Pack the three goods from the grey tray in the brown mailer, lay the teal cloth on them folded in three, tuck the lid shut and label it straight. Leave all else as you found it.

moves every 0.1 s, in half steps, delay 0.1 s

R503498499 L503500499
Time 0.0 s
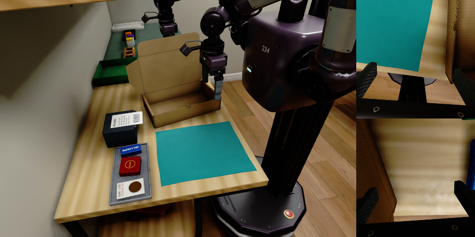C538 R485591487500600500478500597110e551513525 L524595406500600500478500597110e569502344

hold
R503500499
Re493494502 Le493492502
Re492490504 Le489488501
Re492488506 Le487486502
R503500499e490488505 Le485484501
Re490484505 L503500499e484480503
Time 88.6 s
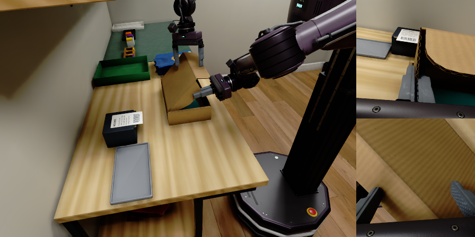C538 R507595454504598481413513548101e547505526 L509608420404519481479495598002e553546360

R492516498
R506498500503502497500
R515488500505502485500
R515486500506500475500
R513488500506500468500e475482446
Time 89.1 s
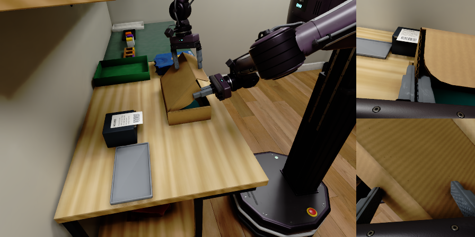C538 R507596454513598482415520549100e544507523 L509608420404519480479495598002e554547360

R509492499505502478500
R505496497502502492500
hold
hold
R504500499
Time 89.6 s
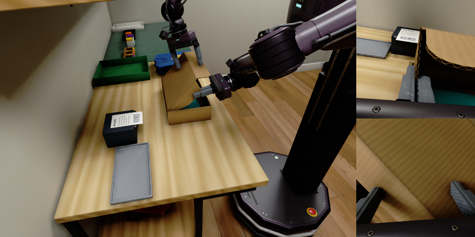C538 R508594454525595484418530549100e541504516 L509607420404519481480495598002e553546360

L503498499499500502526
hold
hold
hold
L503498499502500501500
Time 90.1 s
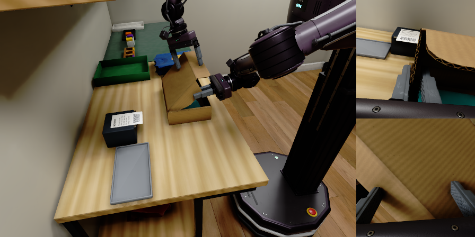C538 R508594454525595484418530549100e541504516 L509607420404519481480495598021e553546360

hold
L511498499500500500500
L537494503496504499500e501498496
L559490500495506496500e502496486
L560492481497508489500e506492462
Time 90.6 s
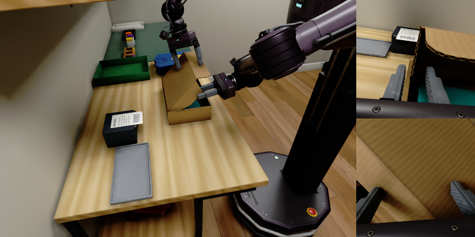C538 R508594454525595484418530549100e541504516 L515606420403520483482496598028e554546359

L543502457502512475500e512478430
L508514427506512460500e518442399
L476520411511510451495e520400391
L450514419515510452500e527384402
L432500443517510459494e542414413
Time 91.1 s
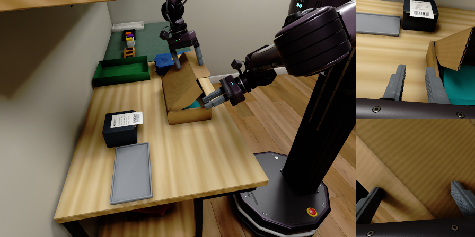C538 R508594454525595485418530549100e541504516 L517609404414551494491495599028e557534339

R503500499500500500500 L415486469518508470500e547466431
L404480486517506480494e526488464
R502500501 L399480495518506483500e504484493
L401482502516506482494
L409492517515510480500
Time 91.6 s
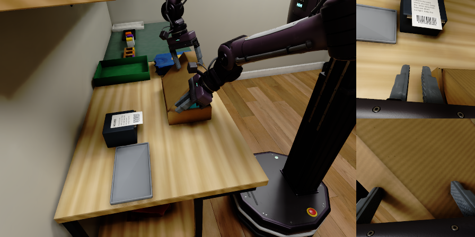C538 R508594454526595484418530549100e541504516 L491606397429569510494481598011e565521325

L424506535514520477497
L447522548507538477500e465502550
L468534561499552477497e458500566
L483544572497558476500e454510584
L494550578497556476500
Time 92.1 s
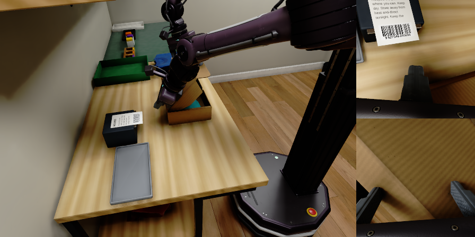C538 R508594454526595484418530549100e541504516 L474613412457583535526474593000e554522341

L498550573497552478500
L498546566498548480500e467528630
L504540560499542483500
L512532556498534487500
L522522543498520493500
